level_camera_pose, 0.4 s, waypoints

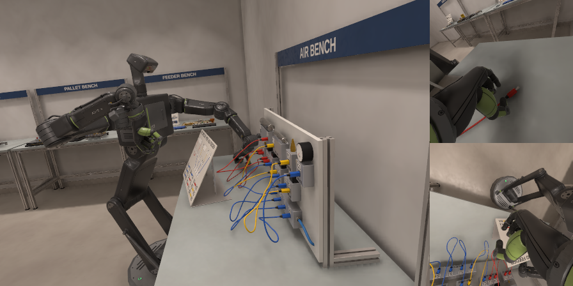R -234 233 904, 73 69 -3, -62 67 41, 15, tips 17 26 107, 17 68 108, 6 44 74, -10 40 66, -21 39 60. L 119 531 1462, 14 96 26, 72 8 -69, 16, tips 17 -25 106, 17 -69 108, 6 -43 74, -10 -41 66, -21 -39 60. Base. Camera 554, -3 25 97, 99 11 0
R442558476573569497438567541015t500500500i500500500m500500500r500500500l500500500 L530633615514596526572508431016t500500500i500500500m500500500r500500500l500500500 B500500500

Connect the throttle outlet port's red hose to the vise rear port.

R442558476573568497439567541015 L534639619516596523573505432016
